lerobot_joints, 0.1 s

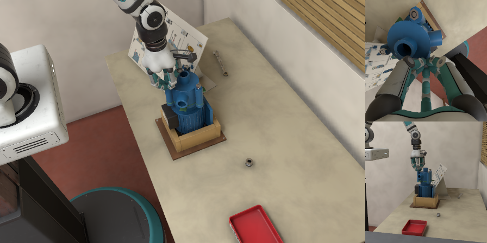R joints -8 18 131 -1 27 -167, 464 54 278, 7 0 -100, -100 7 -7, 10, tips 0 -13 147, 12 -4 147, 8 10 147, -8 10 147, -13 -4 147. Torso joints 808. Base. Camera 305 -639 973, 17 60 -78, 93 -36 -8
{"j1.pos": -7.7, "j2.pos": 18.5, "j3.pos": 130.9, "j4.pos": -1.0, "j5.pos": 26.7, "j6.pos": -167.3, "grip.pos": 6, "thumb_x.pos": 0.0, "thumb_y.pos": -13.1, "thumb_z.pos": 146.8, "index_x.pos": 12.2, "index_y.pos": -4.4, "index_z.pos": 146.9, "middle_x.pos": 8.0, "middle_y.pos": 10.0, "middle_z.pos": 146.9, "ring_x.pos": -7.6, "ring_y.pos": 10.4, "ring_z.pos": 146.6, "little_x.pos": -12.6, "little_y.pos": -4.2, "little_z.pos": 147.0, "t1.pos": 808.0, "forward.pos": 0.0, "left.pos": 0.0, "turn_left.pos": 0.0}

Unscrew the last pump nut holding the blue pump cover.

{"j1.pos": -7.7, "j2.pos": 17.6, "j3.pos": 130.9, "j4.pos": -0.8, "j5.pos": 27.5, "j6.pos": -155.4, "grip.pos": 0, "thumb_x.pos": 0.0, "thumb_y.pos": -8.2, "thumb_z.pos": 144.9, "index_x.pos": 7.3, "index_y.pos": -1.7, "index_z.pos": 144.1, "middle_x.pos": 3.2, "middle_y.pos": 4.9, "middle_z.pos": 144.0, "ring_x.pos": -2.6, "ring_y.pos": 5.5, "ring_z.pos": 142.9, "little_x.pos": -6.5, "little_y.pos": -0.4, "little_z.pos": 143.9, "t1.pos": 808.0, "forward.pos": 0.0, "left.pos": -0.1, "turn_left.pos": 0.0}
